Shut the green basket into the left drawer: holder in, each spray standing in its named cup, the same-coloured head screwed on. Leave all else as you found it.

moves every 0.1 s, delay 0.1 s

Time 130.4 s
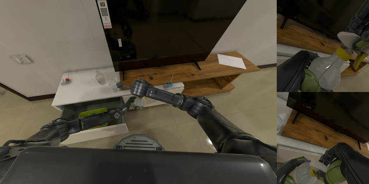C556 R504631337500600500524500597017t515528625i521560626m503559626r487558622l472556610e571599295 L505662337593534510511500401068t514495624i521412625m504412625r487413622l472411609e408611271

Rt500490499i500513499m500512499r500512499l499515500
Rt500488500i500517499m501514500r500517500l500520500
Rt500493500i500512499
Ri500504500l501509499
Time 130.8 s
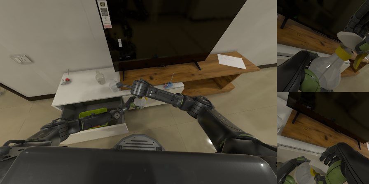C556 R504631337500600500524500597041t515518624i522575625m504572625r487572622l472573610e571599295 L505662337593534510511500401068t514495624i521412625m504412625r487413622l472411609e408611271

Rt500501500m500502500
hold
R501498500
hold
R501494499
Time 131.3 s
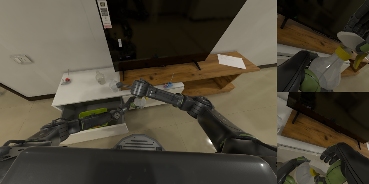C556 R504630337500600500524500597043t515518624i522576625m504575625r487576622l473578609e571599295 L505662337594534510511500401068t514495624i521412625m504412625r487413622l472411609e408611271

R500490499500499500500
R500486499500493500500
R500484499500484500500e515488505
R500487499500473500500e526485503
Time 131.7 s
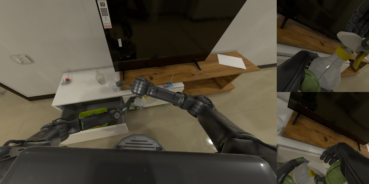C556 R504627337500600500520500598043t515518624i522576625m504575625r487576622l473578609e572598296 L505662337594534510511500401068t514495624i521412625m504412625r487413622l472411609e408611271

R500492499500462500500e535484498
R500496498500455501500
R500498498500451501500
R500498498500450501500
